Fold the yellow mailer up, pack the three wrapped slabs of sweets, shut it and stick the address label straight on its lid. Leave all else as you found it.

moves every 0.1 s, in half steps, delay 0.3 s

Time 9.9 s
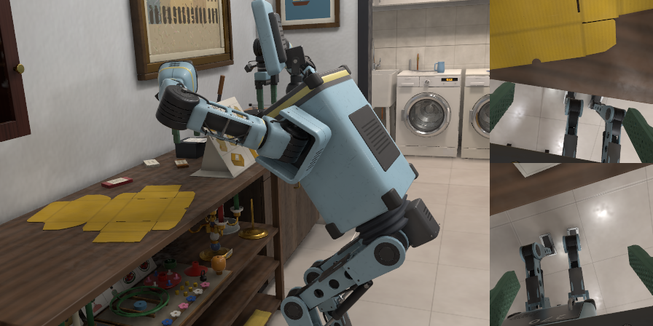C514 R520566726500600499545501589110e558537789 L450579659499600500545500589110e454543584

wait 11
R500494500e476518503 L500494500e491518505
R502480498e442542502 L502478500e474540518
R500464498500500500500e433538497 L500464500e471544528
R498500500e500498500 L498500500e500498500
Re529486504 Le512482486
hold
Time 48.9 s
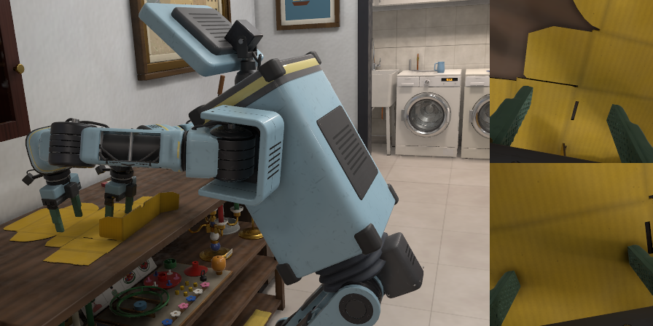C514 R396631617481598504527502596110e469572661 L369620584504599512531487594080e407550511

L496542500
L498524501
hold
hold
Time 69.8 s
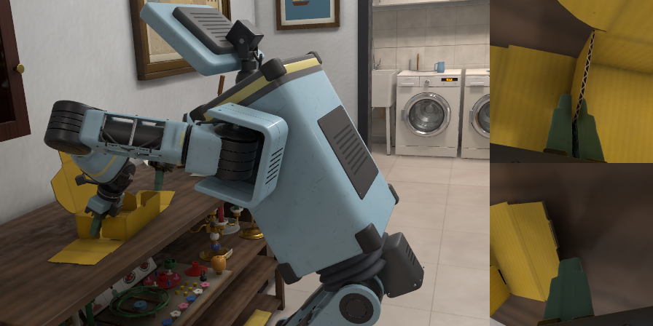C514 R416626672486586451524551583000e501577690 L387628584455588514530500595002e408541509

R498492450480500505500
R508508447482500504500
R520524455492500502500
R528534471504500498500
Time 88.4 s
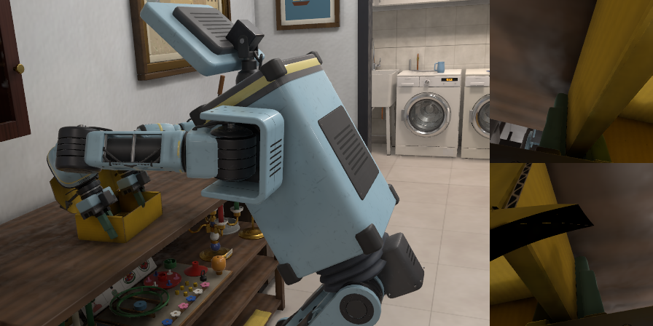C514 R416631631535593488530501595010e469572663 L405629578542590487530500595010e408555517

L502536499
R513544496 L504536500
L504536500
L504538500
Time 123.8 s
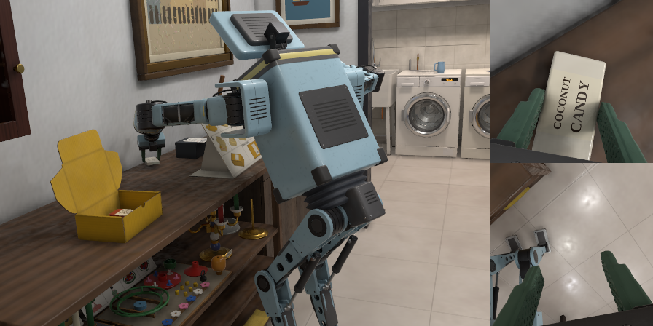C514 R565589809505600496575499566059e637553808 L392624788482587546593500536054e414562687

L527468369486490492500
L528466370486490492500
L532466372487490495500
L539466373485488493500e515484397
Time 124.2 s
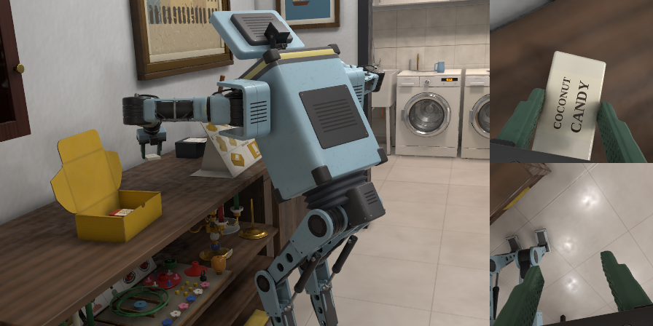C514 R565589808505600496575499566059e637553808 L398615761482591538591500542054e409555664

L558466383483486489500e517486417
L578466394478486486500e515490435
L592466402475484483500e516492457
L598466404474484482500e515488461
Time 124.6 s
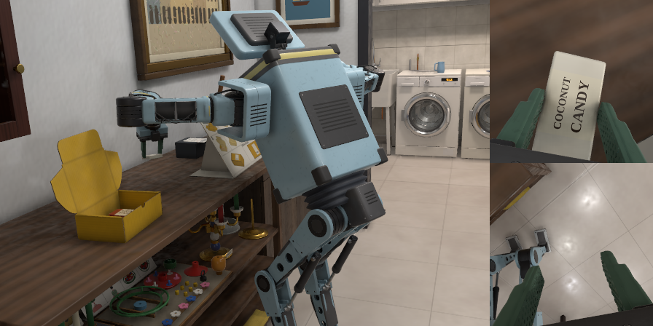C514 R565589808505600496575499566059e637553808 L404608734484595528587500549054e411552641

L600466405476484481500
L596466410478484483500
L564478441483490489500
L526492477
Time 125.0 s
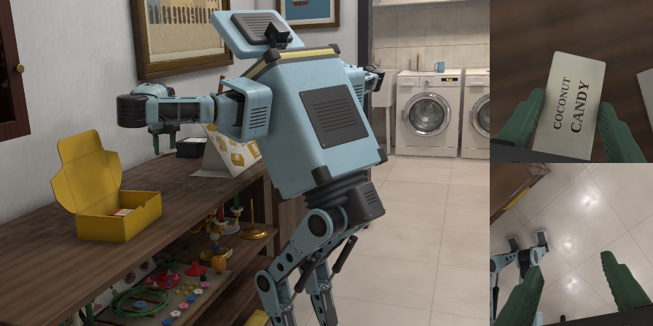C514 R565589808505600496575498566059e637553808 L423601712492599511581500559054e414550630

hold
hold
hold
B499502501
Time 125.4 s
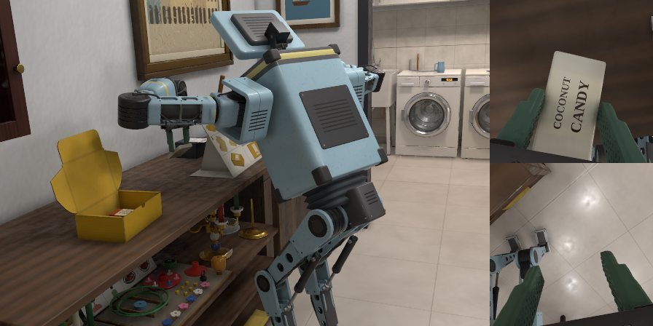C514 R565588808505600497575498566059e637553808 L436597700499600500576500565054e416549625

B498504503
B496507505
B495510507
B493513509
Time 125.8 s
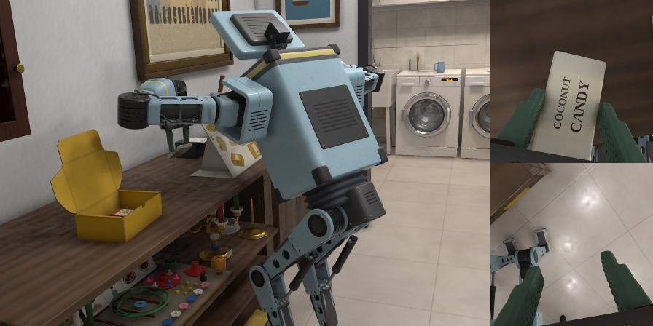C514 R565589808505600496575499566059e637553808 L436597699500600500576500565054e416549625

B492516511
B490518512
B488521514
B487524516
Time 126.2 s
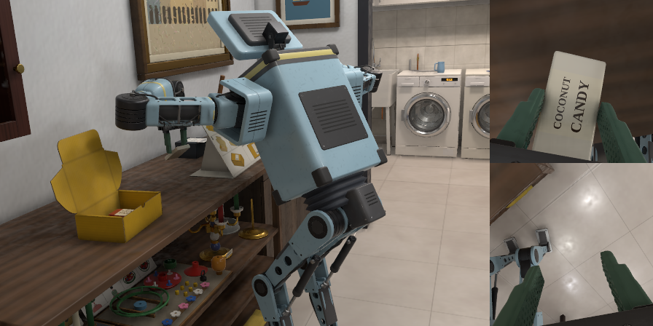C514 R561589804505600497574499567059e633553805 L434597693500600500575500567054e415549618

B486526518
B485528520
B484530521
B483532522
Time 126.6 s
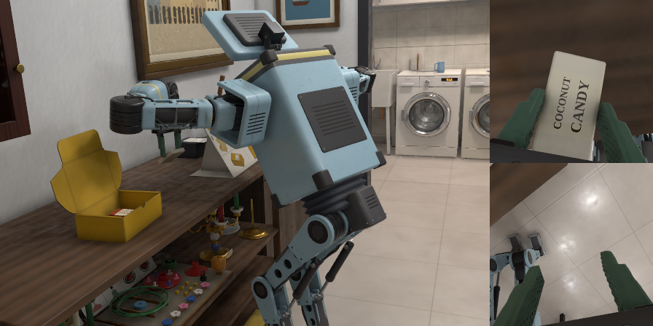C514 R552589795505600497571499570059e624553799 L430597678500600500572500570054e415549603

B481534523
B480535525
B480536525
B480537526
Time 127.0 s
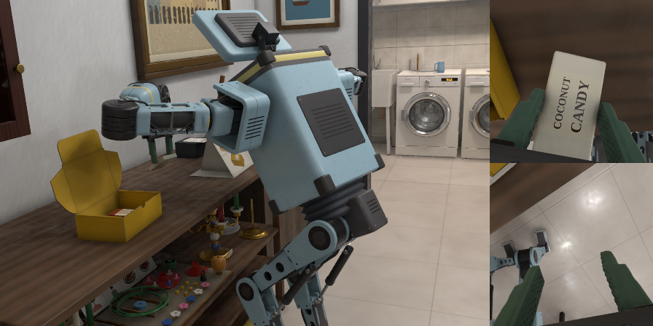C514 R540589781506600497567498575059e612553789 L426597657500600500567500574054e415549581

B479538527
B479539527
B478540527
B478540528
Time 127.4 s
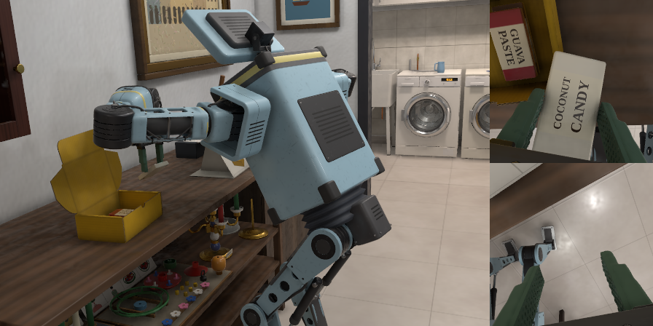C514 R527589763506600498561498579059e598553777 L423597631500600500562500579054e418549554

B478539528
B478539527
B479539527
B480538526
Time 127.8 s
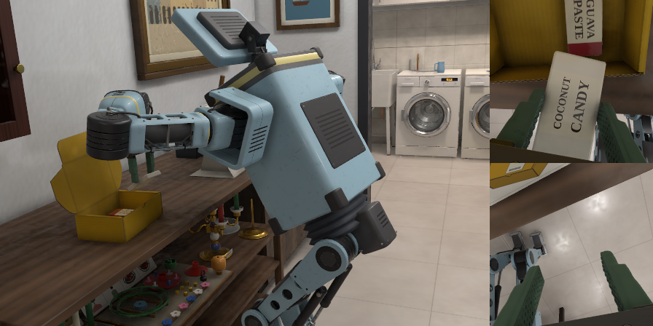C514 R514588742506600498554498584059e584553762 L421597602500600500555500584054e423549525

B480537526
B480535525
B481534524
B482533522
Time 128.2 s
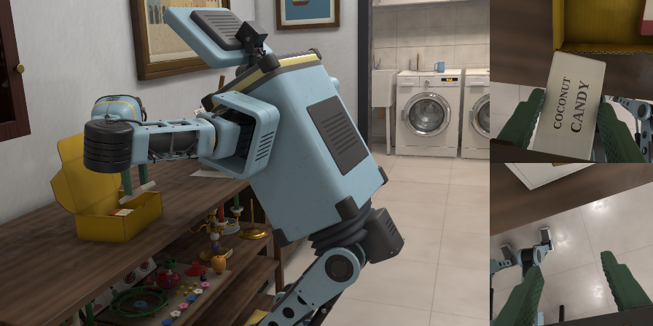C514 R504589721506600499547498588059e571553746 L422597573500600500548500588054e430549497

B483531521
B484529520
B486527519
B487524517
